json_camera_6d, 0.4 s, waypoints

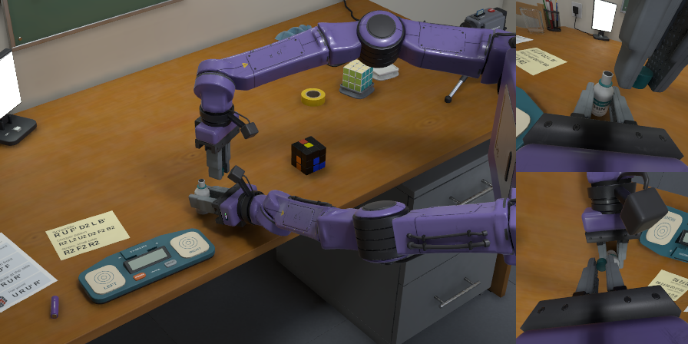R -81 -6 1795, 0 82 57, -50 50 -71, 19. L -122 53 1837, -79 -14 60, 58 -47 66, 30. Camera 1134, 0 -82 -57
{"right": {"position": [-0.081, -0.006, 1.795], "rotation": [0.865, 0.285, -0.413, -0.502, 0.499, -0.707], "gripper": 0.019}, "left": {"position": [-0.122, 0.053, 1.837], "rotation": [-0.189, -0.871, -0.454, 0.581, -0.471, 0.663], "gripper": 0.030}}

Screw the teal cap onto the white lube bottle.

{"right": {"position": [-0.081, -0.005, 1.794], "rotation": [0.865, 0.283, -0.414, -0.502, 0.496, -0.709], "gripper": 0.000}, "left": {"position": [-0.116, 0.049, 1.834], "rotation": [-0.189, -0.871, -0.454, 0.580, -0.472, 0.664], "gripper": 0.020}}
